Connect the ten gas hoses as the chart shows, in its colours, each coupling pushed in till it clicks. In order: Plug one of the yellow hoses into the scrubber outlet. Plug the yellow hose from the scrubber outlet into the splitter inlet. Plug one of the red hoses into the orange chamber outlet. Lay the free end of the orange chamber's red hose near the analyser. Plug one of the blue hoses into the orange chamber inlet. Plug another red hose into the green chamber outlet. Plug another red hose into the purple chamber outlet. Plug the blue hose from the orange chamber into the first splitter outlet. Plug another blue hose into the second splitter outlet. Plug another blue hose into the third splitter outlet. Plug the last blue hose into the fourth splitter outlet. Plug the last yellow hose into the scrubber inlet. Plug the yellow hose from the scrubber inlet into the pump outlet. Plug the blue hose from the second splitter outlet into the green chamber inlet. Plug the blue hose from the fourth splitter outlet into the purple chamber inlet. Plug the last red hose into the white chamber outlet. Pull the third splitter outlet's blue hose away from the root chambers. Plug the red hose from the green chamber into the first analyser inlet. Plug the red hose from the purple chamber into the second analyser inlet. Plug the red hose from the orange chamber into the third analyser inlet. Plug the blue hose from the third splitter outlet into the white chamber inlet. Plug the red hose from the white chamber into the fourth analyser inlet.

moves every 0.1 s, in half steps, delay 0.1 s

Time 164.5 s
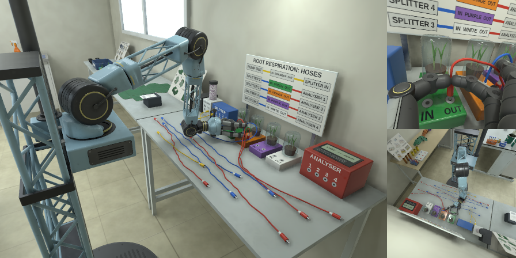C525 R563647565597504523524494403000t500487658i530595676m500509661r470595676e498532522

R498500499
hold
hold
hold
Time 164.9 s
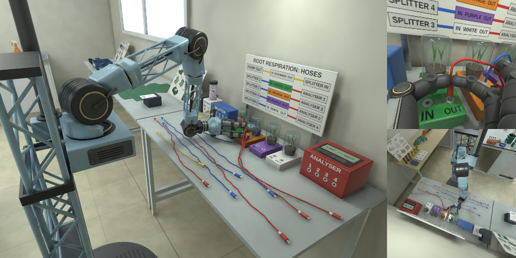C525 R563647565597504523524494403000t500487658i530595676m500509661r470595676e498532522

hold
hold
R495502496
R492502493
R490504492499500497500
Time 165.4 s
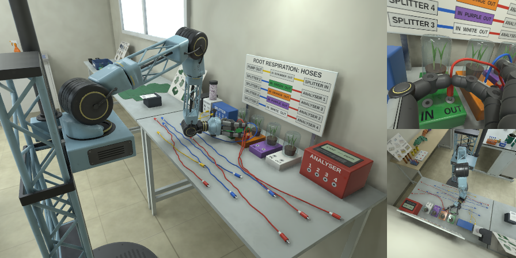C525 R563647565597504523524494403000t500487658i530595676m500509661r470595676e498532522

R490506492
R491510494
R493512495
hold
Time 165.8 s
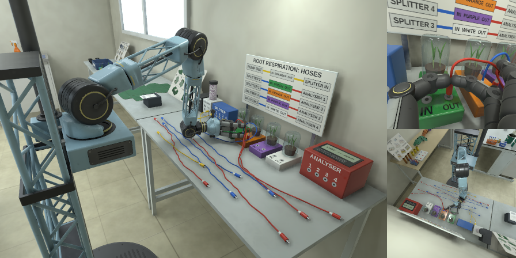C525 R561647564597502523523493403000t500487659i530595676m500508661r470595676e498533522

hold
hold
R493510495
R492516493
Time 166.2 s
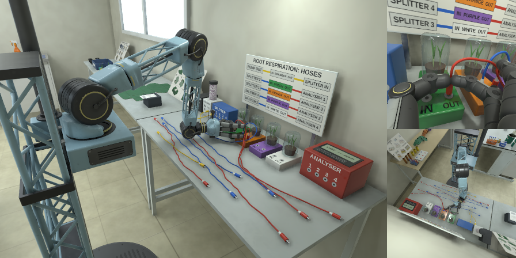C525 R561648564597502523523493403000t500487659i530595676m500508661r470595676e498534523

R494520493
R495522496t500513492m500480487
R497526497
R497522497
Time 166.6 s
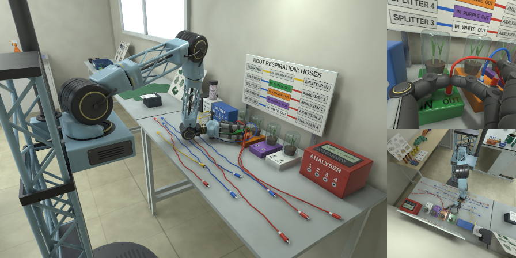C525 R561649563597501523523494403000t500487659i530595676m500508661r470595676e499535523

hold
hold
hold
R497512497
R499502497t500514491
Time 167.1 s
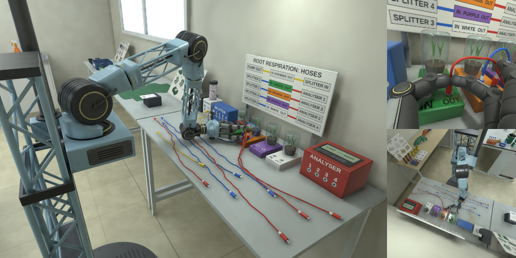C525 R561649563597501523523494403000t500486659i530595676m500508661r470595676e499535523

R498500499t500509493i500507497m500487490r500506497
Rt500499497i500517491m500501496r500517491
Rt500492500i500522487m500510499r500522487
Rt500491500m500512499r500519487
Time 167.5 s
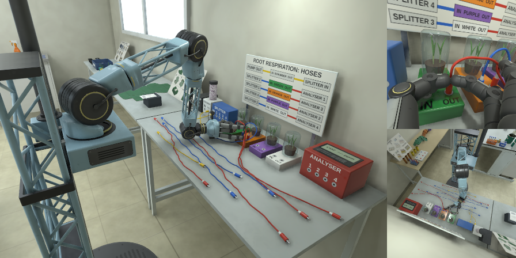C525 R561649563597502523523493403000t500485658i530606671m500509660r470606671e498535523

Rt500492500i500515489m500511501r500514489
Rm500505501r500509492
Rt500499499
hold
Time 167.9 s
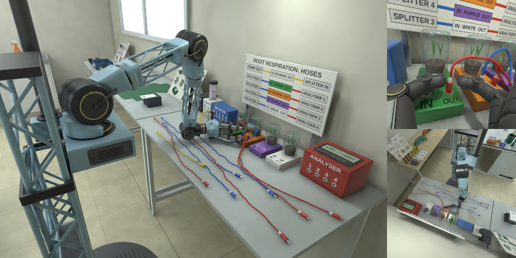C525 R560649563597503523524493403020t500477658i530623658m500520660r470623658e498535523

Rt500501500m500499500
hold
hold
R479498494t500498500m500502500
R455494488
